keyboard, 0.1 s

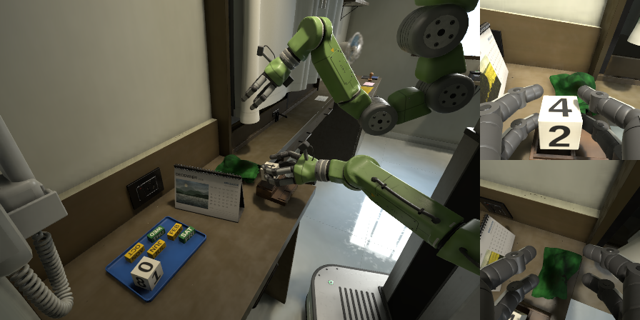R 36 221 755, -66 74 13, 20 0 98, 50, tips 19 -33 146, 18 33 146, -18 33 146, -18 -33 147. L 96 396 619, -79 27 54, 53 -12 84, 37, tips 18 27 146, 18 -26 147, -18 -27 147, -18 28 147. Camera 505, 0 51 86, 100 0 0

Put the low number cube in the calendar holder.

R> x1 L> a1 f2 w1 ring 0 -2 0
